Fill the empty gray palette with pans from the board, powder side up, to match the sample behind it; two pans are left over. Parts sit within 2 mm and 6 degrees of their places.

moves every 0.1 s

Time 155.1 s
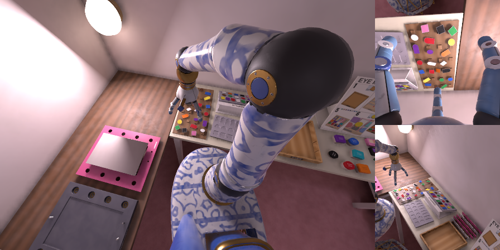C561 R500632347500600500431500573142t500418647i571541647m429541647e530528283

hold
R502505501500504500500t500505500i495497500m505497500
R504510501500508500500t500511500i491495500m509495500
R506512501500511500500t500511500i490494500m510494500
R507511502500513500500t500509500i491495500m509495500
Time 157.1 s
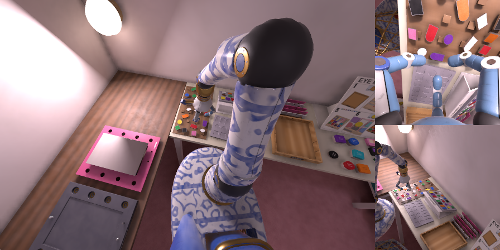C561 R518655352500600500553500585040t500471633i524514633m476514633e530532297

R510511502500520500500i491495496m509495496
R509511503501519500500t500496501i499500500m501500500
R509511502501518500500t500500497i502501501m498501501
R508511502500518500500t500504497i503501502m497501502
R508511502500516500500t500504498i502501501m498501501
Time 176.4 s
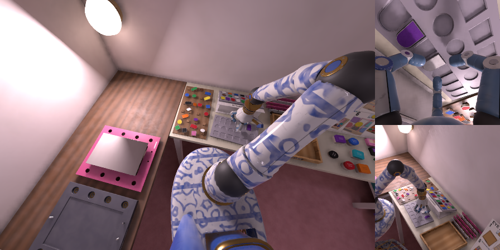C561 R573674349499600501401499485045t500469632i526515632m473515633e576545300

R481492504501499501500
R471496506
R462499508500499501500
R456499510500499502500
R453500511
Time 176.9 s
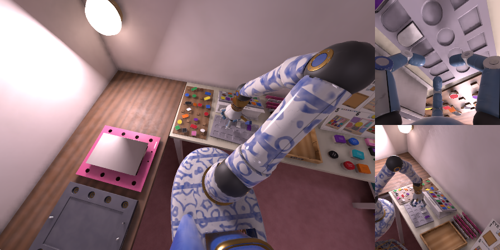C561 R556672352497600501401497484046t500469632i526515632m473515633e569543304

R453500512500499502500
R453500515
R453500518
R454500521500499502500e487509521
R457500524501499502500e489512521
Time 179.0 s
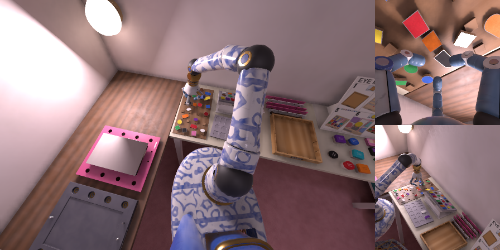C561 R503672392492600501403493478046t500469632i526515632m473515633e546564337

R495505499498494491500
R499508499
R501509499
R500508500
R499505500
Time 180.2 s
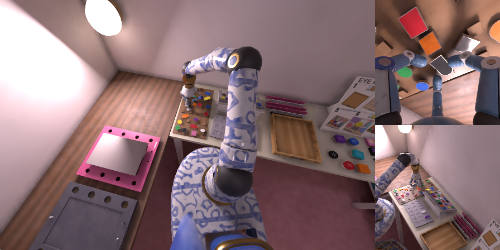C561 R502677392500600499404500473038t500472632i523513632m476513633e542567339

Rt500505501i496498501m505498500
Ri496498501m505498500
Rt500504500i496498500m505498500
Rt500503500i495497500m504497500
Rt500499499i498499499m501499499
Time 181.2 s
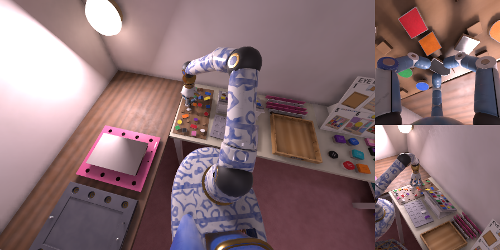C561 R502677392500600499404500473026t500478631i519509632m481509632e542567339

Ri493498496
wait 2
R500493500
R501488499500501500500
R505489495500508500500
R510492491500517500500
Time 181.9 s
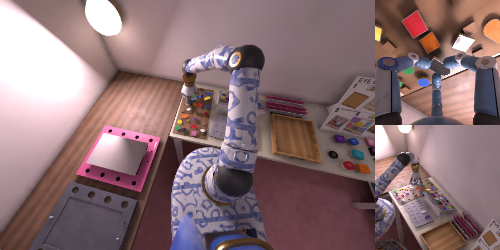C561 R503673391500600499403500477026t500478631i519509632m481509632e542564337

R516495485500525500500m508498496
R521498478500530500500
R524499469500533500500
R526499461500534500500
R526499456500533500500
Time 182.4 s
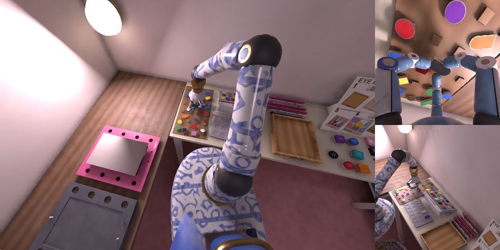C561 R514672377499600500406499533026t500479631i519509632m481509632e544552327

R526500453500532500500
R529500454500532500500
R533500457499533500500
R539500464499533500500
R545500473499533500500
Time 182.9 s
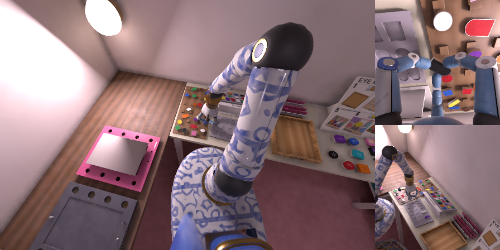C561 R532672354499600501443499582026t500479631i519508632m481509632e545540312

R549500486499532500500i492499496
R549501498499532500500
R543504506499533500500
R534506509500532499500
R524505509500527499500
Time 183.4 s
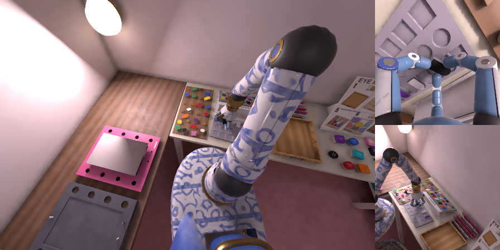C561 R555674352499600501501499600026t500479631i519508632m481509632e553541311

R516503507500521500500e506505504
R509502503500512500500e505503502
Rm508499496
R500499500501500499500
hold
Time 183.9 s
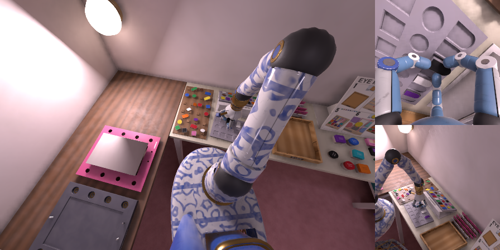C561 R560675354499600501521499598026t500479631i519508632m481509632e554542312

hold
R500504500500503499500
R501507499499505499500
R501507499499504500500
R500505500
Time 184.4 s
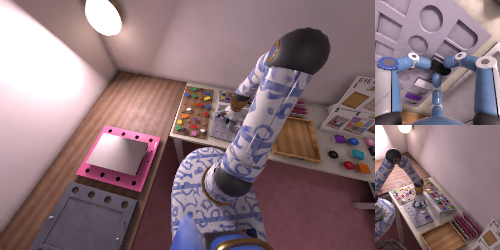C561 R560677354500600500526500597026t500479631i519508632m481509632e554543314

hold
R500500500
hold
Ri491500496
Ri494500497m506499497
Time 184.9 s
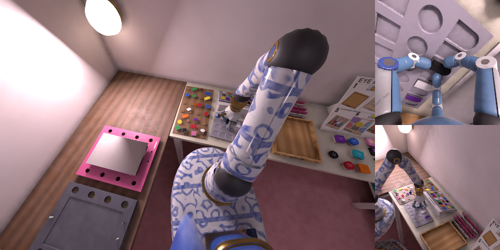C561 R560678354500600500526500597026t500479631i519509632m481509632e554544314

R500499500t500501500i498500499m502500499
Rt500499500i501500500m499500500
R500499500t500498500m499501500
Ri502501500m498501500
Rt500498501i502502500m498502500
hold
Rt500497501i502503500m498502500
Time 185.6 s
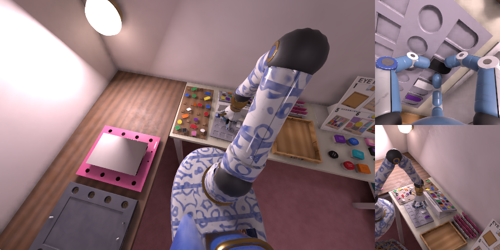C561 R560677354500600500526500597031t500477631i521510632m479511632e554543314

R500498500t500492501i506505500m494504500
R500496500i505505501
R500493500i504503501
R499491500
R494488502
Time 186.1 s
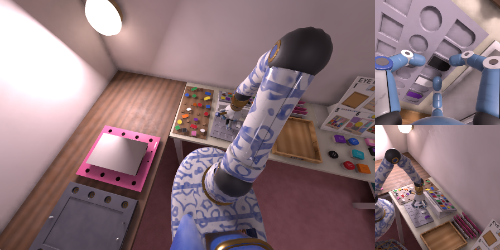C561 R560675354500600501526499597045t500469632i526515633m473515632e553542312

R488487504
R478491506
R468496508
R457498510
R450499510
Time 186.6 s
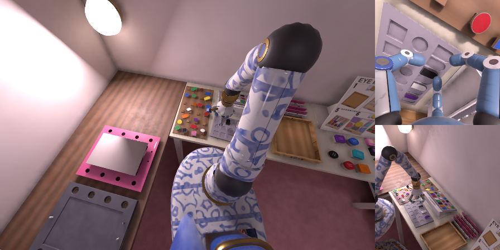C561 R546671357500600500526500597046t500469632i527515633m473515632e545540312

R448500510
R448500513500498500500
R452500521500491498500
R460500529500483496500
R478500540499475495500
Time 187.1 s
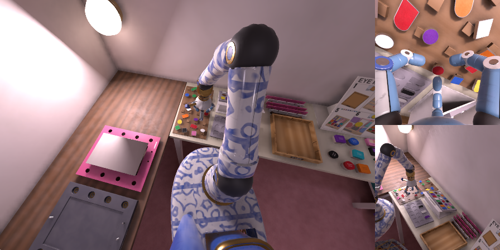C561 R520671367504600500513500599046t500469632i527515633m473515632e531544319

R495500548497469493500
R510500550496466493500
R519500546495466493500
R522501539495467492500
R520501531494468493500
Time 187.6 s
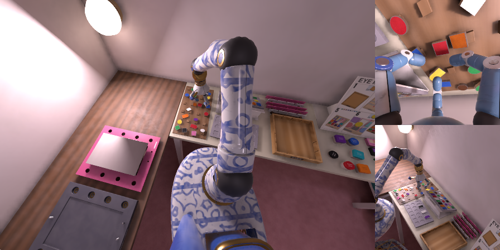C561 R524671392518598498454510588046t500469632i527515633m473515632e532558333

R516501521494472494500
R512501514495478495500
R506500507498488497500
hold
hold
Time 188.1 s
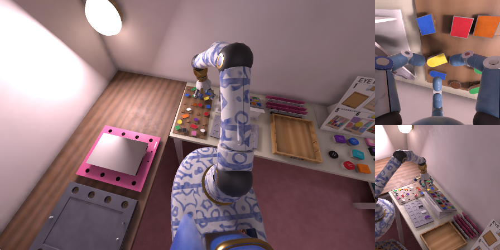C561 R530671399525597497429520568046t500469632i527515633m473515632e533563337

hold
R502507500500501500500
R504514499
R505515499
R504511500
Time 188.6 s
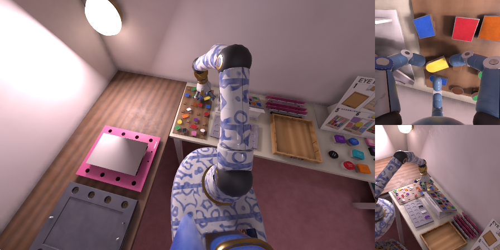C561 R531676398525597497430520568046t500469632i527515633m473515632e533565338

R502506500e504504503
hold
R500500499
hold
Rt500502500i498499500m502499500
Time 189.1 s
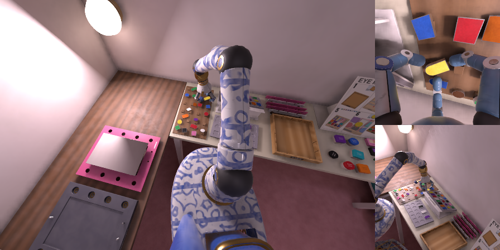C561 R532677399525597497430520568045t500469632i526515633m473515632e534566339

Rt500504500i496498500m504498500
Ri496497500
Rt500505500i496497500m504498500
Rt500505500i496497500m504498500
Ri496498500m504498500
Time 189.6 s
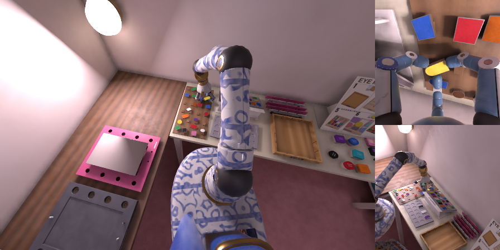C561 R532677398525597497430520568032t500476632i521511633m479512632e534566339

Rt500503500i495498500m504498500
Rt500503500i495498500m504498500
Rt500503500i495498500m504498500
Rt500499499i499499499m501499499
Rt500501498i496498497m504497497
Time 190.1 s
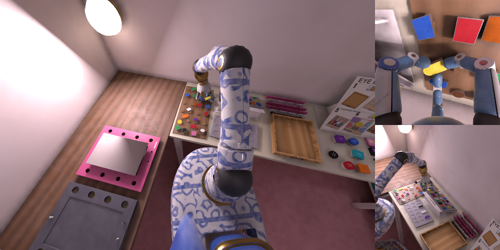C561 R532677399525597497430520568026t500477632i517510633m481511633e534566339

Rt500504497i494496495m507496495
hold
hold
R498494500i496499498m506495496
R497488500i497499499m505494496
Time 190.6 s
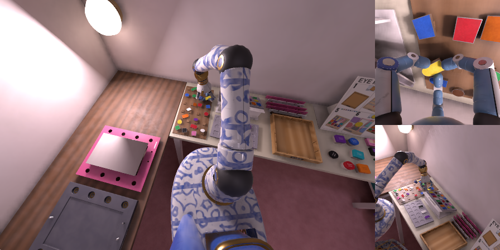C561 R531676398525597497430520568024t500478632i515508631m483511632e534566339

R497486496
R498488490
R498491481
R497495472
R495498461
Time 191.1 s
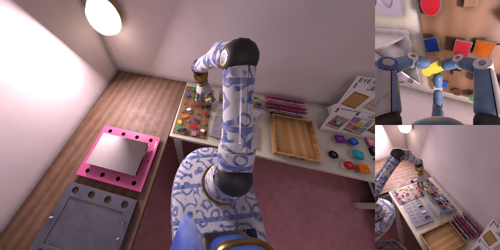C561 R530671388525597498430520568024t500478632i514508631m482511632e534558333

R494499453t500505497i498500499m505493496
R497499448
R501500446
R507500445
R514500447
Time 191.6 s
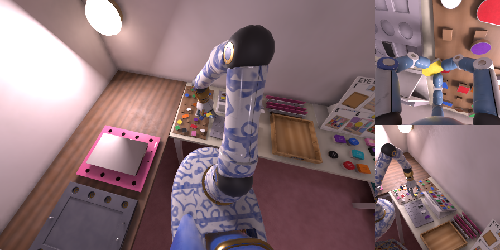C561 R530671360525597498430520568024t500478632i514508631m482511632e532545319

R524499450i499500500m505492495
R533500456
R542500464
R549500473499500500500i499499499m504493497
R553500482498493502500t500504497m503495497
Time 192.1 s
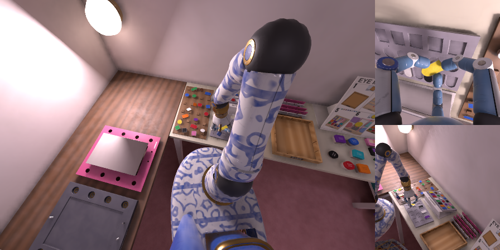C561 R551671340524597498428519567024t500477632i514508631m482511632e538537307

R556500489496485504500m504494497
R558499495495477506500t500505497i498499498m505494496
R557499499495472507500i498498498m505493496
R555501502496469508500
R552503504496468508500e554513484
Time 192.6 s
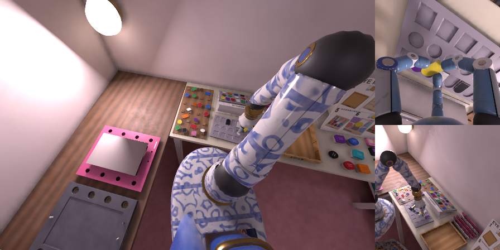C561 R581672339512599499404512525023t500477632i514508630m482510632e560538301

R545505505498468508500i498499499
R537507505499469508500
R526507503500474506500
R518506502501480505500
R509503501501489502500
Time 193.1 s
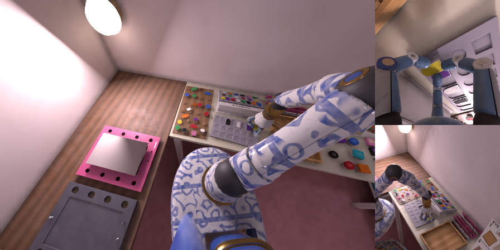C561 R596675341500600501402500478023t500477632i514508630m482510632e583547293

hold
hold
R500499500500500500500t500504498i500500501m503495497
hold
R500500500
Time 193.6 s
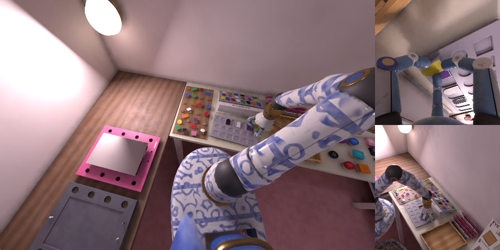C561 R597674341500600501403500477024t500477632i514508631m482510632e584547293

Rt500502499i501500500m502497499
R498503500500501500500
R497505500
R498505500500501500500m502497498
R499503500
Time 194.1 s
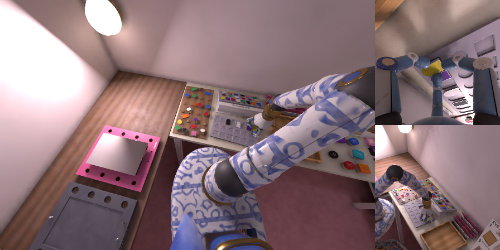C561 R596676341500600501402500478024t500477632i514508631m482510632e584548294

R500502500
hold
hold
hold
R500499500t500502499m501498499
Rt500501500m501499500
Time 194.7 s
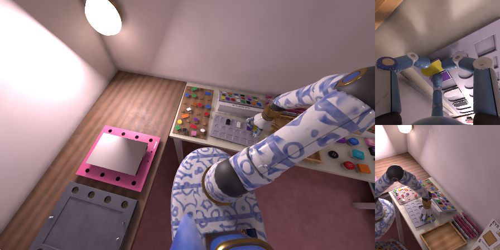C561 R596677341500600501402500478024t500477632i514508631m482510632e584548294

R500499500t500499500m499500500
Rt500498500i501501500m499501500
Ri502501500m498501500
Rt500499500i505503501m499501500
Ri505503501m498501500
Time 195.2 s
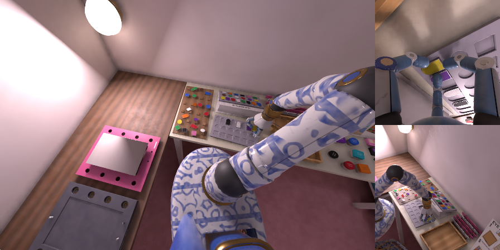C561 R596676341500600501402500478029t500475632i518510632m480511632e584548294

R500498500t500498500i506504501m497502500
R500496500
R499493500
R498491499500501500500
R492492498500504500500
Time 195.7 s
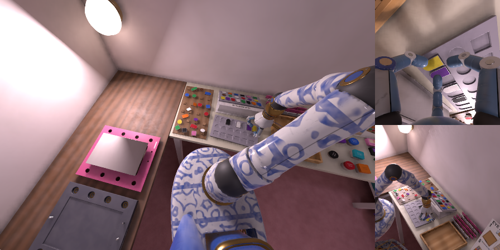C561 R595673341500600501402500479036t500473632i522513632m478513632e582546293

R484494497500508500500
R474496496500512500500
R465498494500515500500
R456500494500516500500
R450500495500516499500
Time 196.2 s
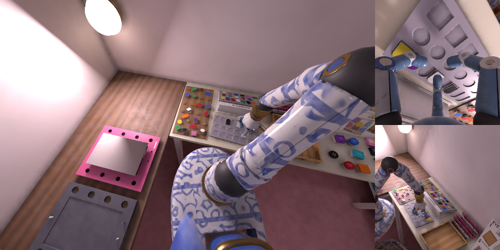C561 R577672338501600501400501505036t500473632i522513632m477513632e571540295

R446500497500516499500
R445500500500516500500
R445500505500516500500
R445500510500516500500
R448500516500516500500
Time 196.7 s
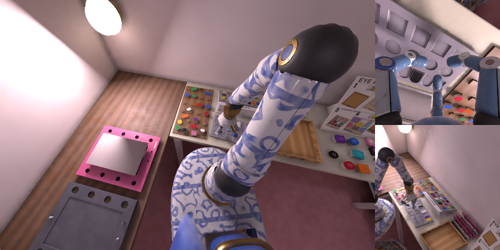C561 R547672341503600501406503534036t500473632i522513632m477513632e552537303

R452500523500516500500
R456500533500516500500
R463500540501516501500
R473500546501516501500
R482500550501516500500
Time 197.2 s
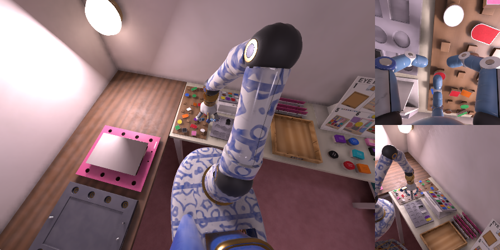C561 R528672361504600499421503561036t500473632i522513632m477513632e541542315

R489500554501516499500
R495500555501516499500
R502500555502516500500
R507499555502515500500
R510500553502515499500
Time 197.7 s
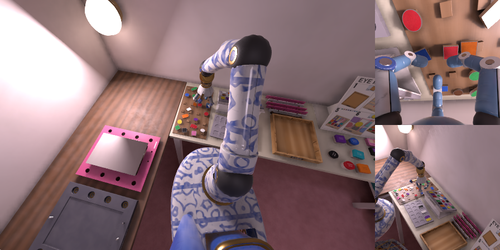C561 R527672391505600499443504582036t500473632i522513632m477513632e539555330

R511500551502516499500
R512501544502516499500
R511501536502515499500
R508501525502513499500
R506500516502510499500
